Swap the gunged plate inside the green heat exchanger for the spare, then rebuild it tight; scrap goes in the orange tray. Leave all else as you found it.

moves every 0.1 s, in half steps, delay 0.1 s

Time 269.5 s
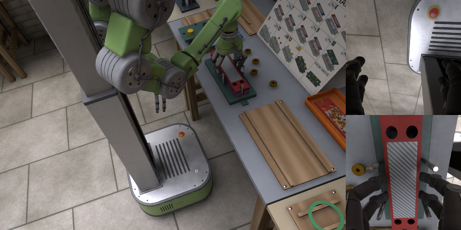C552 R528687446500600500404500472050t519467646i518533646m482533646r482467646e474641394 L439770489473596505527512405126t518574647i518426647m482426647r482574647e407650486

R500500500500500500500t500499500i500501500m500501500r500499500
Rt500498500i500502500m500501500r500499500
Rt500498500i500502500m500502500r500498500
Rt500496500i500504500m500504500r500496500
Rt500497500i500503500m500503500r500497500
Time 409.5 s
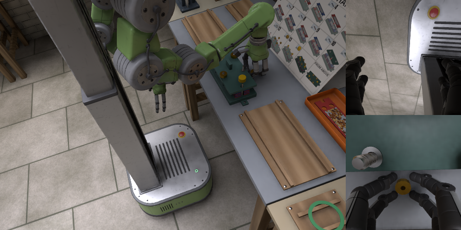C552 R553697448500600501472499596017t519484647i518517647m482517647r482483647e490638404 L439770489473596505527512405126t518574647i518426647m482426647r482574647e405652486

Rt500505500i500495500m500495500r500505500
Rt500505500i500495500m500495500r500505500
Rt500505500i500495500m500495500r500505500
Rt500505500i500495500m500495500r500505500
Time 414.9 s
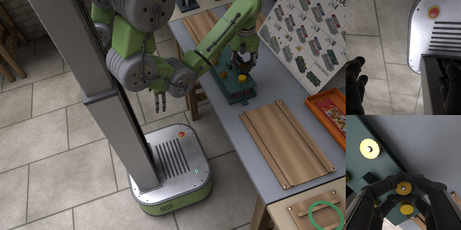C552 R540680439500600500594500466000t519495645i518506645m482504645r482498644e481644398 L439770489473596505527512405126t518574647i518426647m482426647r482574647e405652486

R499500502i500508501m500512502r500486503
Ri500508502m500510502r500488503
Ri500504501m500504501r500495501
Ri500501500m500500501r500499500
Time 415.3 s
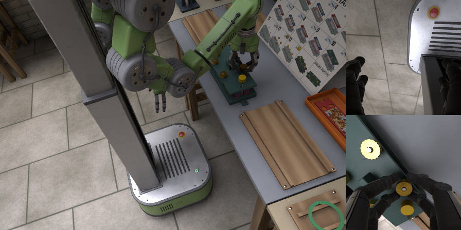C552 R540680439500600500594500467012t518486646i518514646m482515647r482485647e481645398 L439770489473596505527512405126t518574647i518426647m482426647r482574647e405652486

R500496497500476500500m500498500r500502500
R500488497500430500500
R498486499500394500500e494464495 Le500498500
R500492500500382500500e492460494 Le500498500
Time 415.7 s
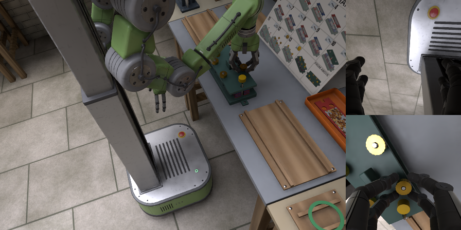C552 R540679439500600500600500499013t518485646i518515646m482515647r482485647e480641398 L439770489473596505527512405126t518574647i518426647m482426647r482574647e405652486

R500498500500382500500e492468494
R500500500500382500500
R500500500500382500500
R498500499500382500500
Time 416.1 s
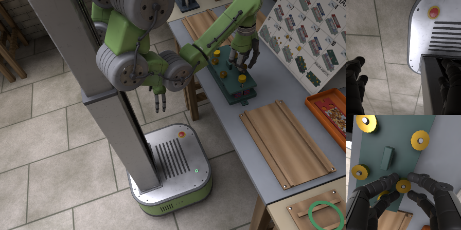C552 R540678439500600500566500575013t518485646i518515646m482515647r482485647e479635397 L439770489473596505527512405126t518574647i518426647m482426647r482574647e406651486

R498498499500382500500
R498498499500382500500
R500500500500382500500
R500500500500382500500e500496500
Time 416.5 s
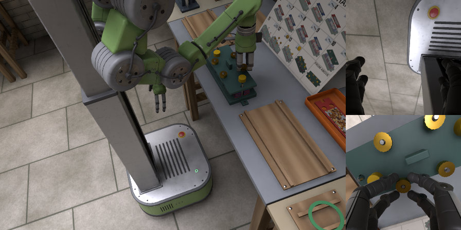C552 R540678439500600500497500600013t518485646i518515646m482514647r482485647e478632396 L439770489473596505527512405126t518574647i518426647m482426647r482574647e406651486

R500500500500382500500
R498500499500382500500e500500500
R500500497500382500500e500502500
R500500497498380499500
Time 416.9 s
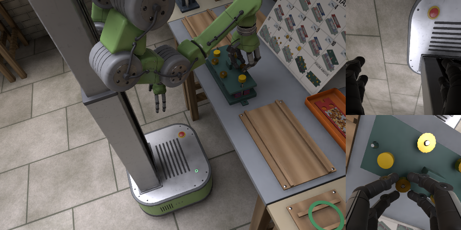C552 R540678439500600500416500555013t518485646i518515646m482514647r482485647e478631396 L439770489473596505527512405126t518574647i518426647m482426647r482574647e405652486

R500498500498380499500e500496500
R499500502500380500500e502502501
R500498500500382500500e502504501
R501498498500382500500e500498500
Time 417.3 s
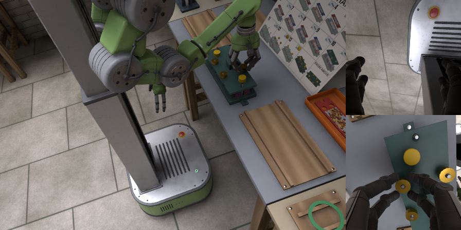C552 R540679439500600500402500483013t518485646i518515646m482514647r482485647e478631396 L439770489473596505527512405126t518574647i518426647m482426647r482574647e405652486

R498500499500380500500m500501500e500500500
R498500499500380500500e502502501
R500502500500382500500e500502500
R500504500500382500500e500502500
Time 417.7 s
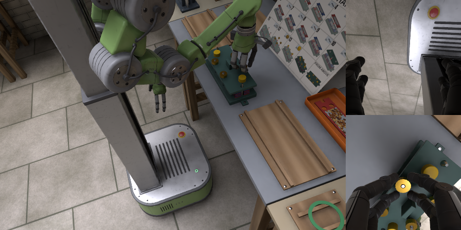C552 R540678439500600500449500414013t518485646i518515646m482514647r482485647e478631396 L439770489473596505527512405126t518574647i518426647m482426647r482574647e405652486

R500506500500380500500t500505500i500496500m500495500r500506499e500502500
R500508500500380500500e498500499
R498506499500406500500t500505500m500495500r500506500e498496499
R498502499500454500500t500505500i500496500m500495500r500505500
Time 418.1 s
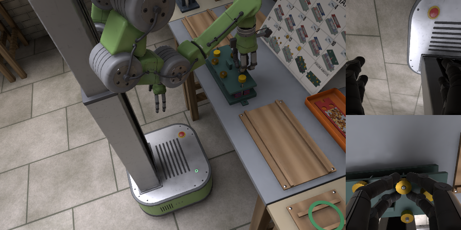C552 R540680439500600500532500405007t518489646i518512646m482511647r482489646e478631396 L439770489473596505527512405126t518574647i518426647m482426647r482574647e405652486

R500500500500512500500t500505500i500496500m500495500r500505500
R500500500500570500500t500505500i500496500m500495500r500504500
R498500499500606500500i500495500r500503500
R500502497500618500500t500502499i500499499r500502499
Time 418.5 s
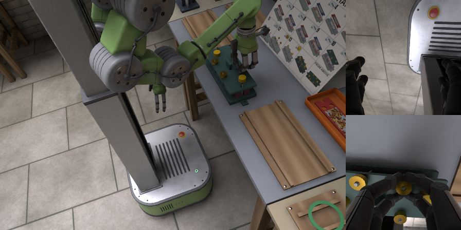C552 R540680439500600500531500405000t518493647i518509647m482508648r482494647e478632396 L439770489473596505527512405126t518574647i518426647m482426647r482574647e405652486

R500502497500620500500t500516492i500479489m500476487r500522488
R498502499500620500500t500529481i500463473m500460470r500539471
R500500500500620500500t500537472i500454460m500452455r500548456
R500498500500618500500t499534474i500458463m500455458r500544460
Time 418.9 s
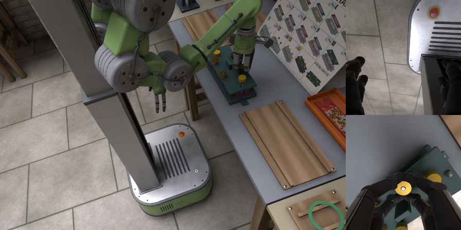C552 R540680439500600500448500415000t519497646i518503644m482503646r482497645e479637397 L439770490473596505527512405126t518574647i518426647m482426647r482574647e405652486

R500498500498618499500
R500498500498618499500e502508501
R500498500501620498500i500458464e500498500
R500498500501620498500e498496499
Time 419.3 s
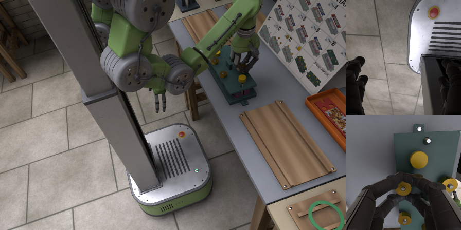C552 R540680439500600500401500483000t520496646i518503644m482504646r482498645e480640397 L439770489473596505527512405126t518574647i518426647m482426647r482574647e405652486

R498498499500618500500e500498500
R498498499500618500500e502500501
R498498499500620500500r500543461e502500501
R498498499500620500500t498535473e500500500
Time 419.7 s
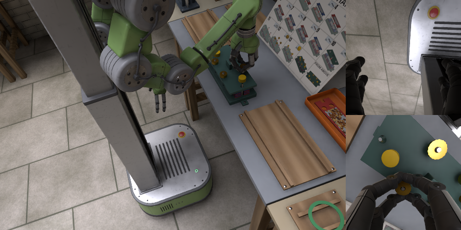C552 R540680439500600500431500572000t520496646i518503644m482505647r482499644e479640397 L439770490473596505527512405126t518574647i518426647m482426647r482574647e405652486

R498498499500618500500m500453457e500498500
R498498499500620500500e500498500
R498498499501618498500e498498499
R498498499501620498500
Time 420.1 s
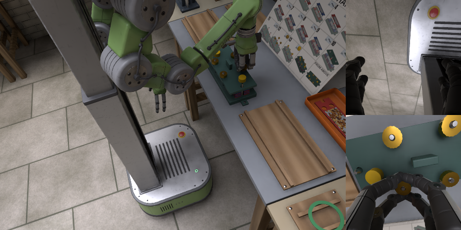C552 R540680439500600499498501600000t520495646i518503644m482505647r482499644e480640397 L439770489473596505527512405126t518574647i518426647m482426647r482574647e405652486

R498498499501618498500e502504501
R498498499502620501500e498498499
R498498499500620500500m500452456e500496500
R497500500501618498500e502504501
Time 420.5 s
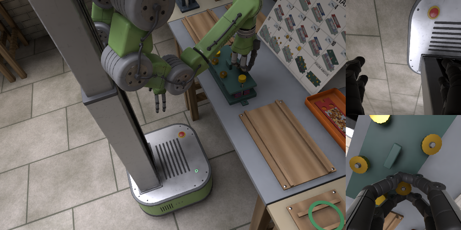C552 R540680439500600500581500558000t520496646i518503644m482506647r482499644e480640397 L439770489473596505527512405126t518574647i518426647m482426647r482574647e406651486

R498498499501618498500
R498498499501620498500
R500500500500594500500t498532476i500461468m500456461r500538467
R500498500500548500500t499517488i500478486m500473481r500521485
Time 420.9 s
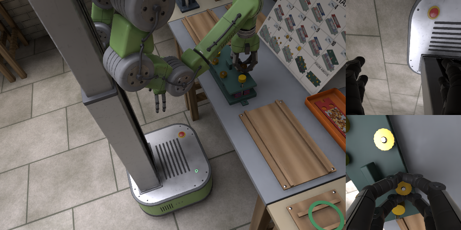C552 R540681439500600500599500487000t520495647i518503644m482506647r482500644e480643397 L439770489473596505527512405126t518574647i518426647m482426647r482574647e405651486

Rt499498498i500502500m500498496r500496500
Rt499491500i500511503m500507499r500486503
Rm500509500r500486503
Rt499492501i500513503m500511501r500485503
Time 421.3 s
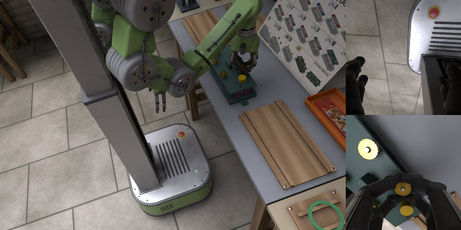C552 R540681439500600500594500466000t519492645i518504644m482506645r482497644e481644398 L439770489473596505527512405126t518574647i518426647m482426647r482574647e405651486

R497500500m500505501r500490502
Rt500499500i500502500m500501500r500498500
hold
Rt500501500r500503499
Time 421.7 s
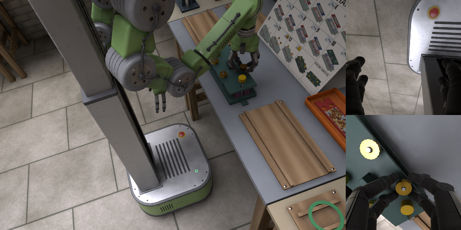C552 R540680439500600500594500466015t518485646i518516647m482516647r482483647e481644398 L439770489473596505527512405126t518574647i518426647m482426647r482574647e405651486

Ri500499500m500499500r500502500
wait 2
R500492500500452500500
R500486500500404500500e495470496 Le500502500
R498490499500384500500e494466495 Le500502500
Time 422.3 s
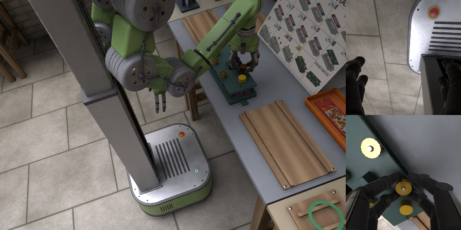C552 R540680439500600500598500478013t518486646i518515646m482515646r482485647e480643398 L439770489473596505527512405126t518574647i518426647m482426647r482574647e405651486

R498496499500382500500
R498498499500382500500
R500500500499382502500
R500500500499382502500
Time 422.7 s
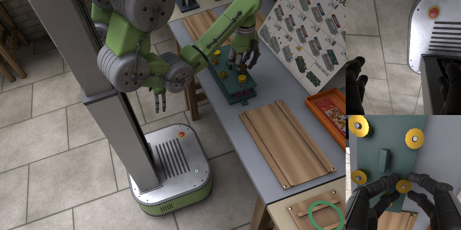C552 R540679439500600500581500559013t518486646i518515646m482515646r482485647e479637397 L439770489473596505527512405126t518574647i518426647m482426647r482574647e405652486

R500500500500380500500
R501498498500380500500
R498500499500382500500
R498500499500382500500
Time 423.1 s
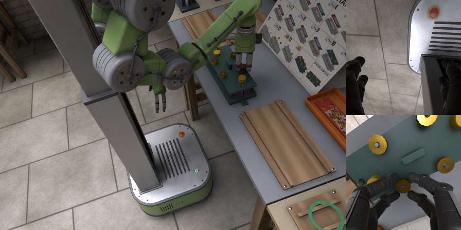C552 R540678439500600500497500600013t518486646i518515646m482515646r482485647e478632396 L439770489473596505527512405126t518574647i518426647m482426647r482574647e405652486

R498500499500382500500e498492499
R500500500500382500500e502498501
R500500500500382500500e502500501
R498502499499380502500e500502500
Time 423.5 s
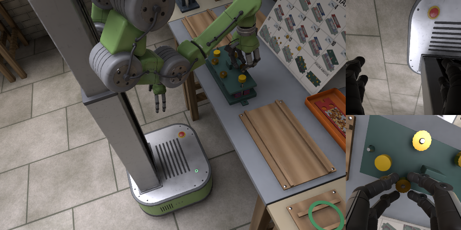C552 R540678439500600500423500563013t518486646i518514646m482515646r482485647e478631396 L439770489473596505527512405126t518574647i518426647m482426647r482574647e405652486

R498500499500382500500
R498498499500382500500e498496499
R498498499500382500500e500502500
R500498500500382500500e502504501
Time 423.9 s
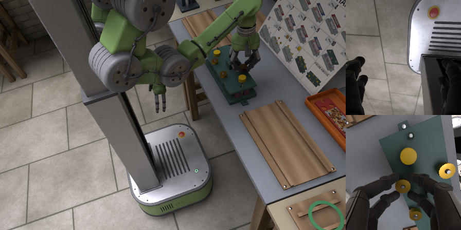C552 R540679439500600500400500493013t518486646i518514646m482515646r482485647e478630396 L439770489473596505527512405126t518574647i518426647m482426647r482574647e405652486

R501502498500382500500e500500500
R501500498500380500500e500500500
R500500500500382500500e500502500
R500502500500380500500
